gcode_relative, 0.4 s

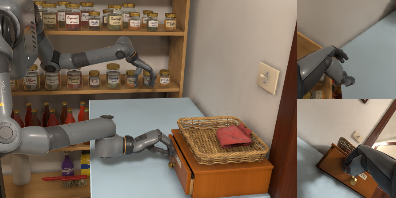R 589 -206 66, 77 0 -64, 64 2 77, 0, tips 17 40 123, 24 52 124, 6 48 123, -13 51 121. L 586 343 127, 0 -1 -100, -99 -12 0, 62, tips 17 -7 123, 27 -86 124, 6 -86 125, -16 -86 121. Base. Camera 342 -1144 630, 17 92 -36, 99 -16 4

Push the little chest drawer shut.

T1 G91 G1 X5.6 Y0.1 Z0.1
T2 G91 G1 X0.0 Y0.0 Z0.0 A0.0 B0.0 C0.0 S62.2
